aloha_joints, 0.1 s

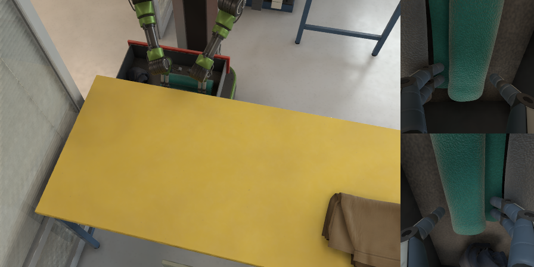R joints -28 -1 59 20 -100 24, 248 -81 675, -11 0 -99, 99 -1 -11, 78, tips 0 -48 145, 12 46 147, -12 47 147. L joints -22 -4 62 15 -102 18, 251 116 676, -11 0 -99, -99 1 11, 78, tips 0 48 146, 12 -47 147, -12 -47 147. Torso joints 738. Base. Camera 1400 408 2328, -46 -13 -88, -22 97 -3
[-0.383, -0.063, 1.075, 0.268, -1.774, 0.319, 0.62, 0.000, 0.048, 0.146, 0.012, -0.047, 0.147, -0.012, -0.047, 0.147, -0.489, -0.025, 1.032, 0.355, -1.740, 0.422, 0.62, 0.000, -0.048, 0.145, 0.012, 0.046, 0.147, -0.012, 0.047, 0.147, 0.738, 0.000, 0.000, 0.000]

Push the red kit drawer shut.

[-0.393, -0.102, 1.140, 0.258, -1.739, 0.330, 0.63, 0.000, 0.049, 0.145, 0.012, -0.048, 0.146, -0.012, -0.048, 0.147, -0.502, -0.067, 1.104, 0.342, -1.703, 0.434, 0.62, 0.000, -0.048, 0.145, 0.012, 0.047, 0.147, -0.012, 0.048, 0.146, 0.738, 0.000, 0.000, 0.000]
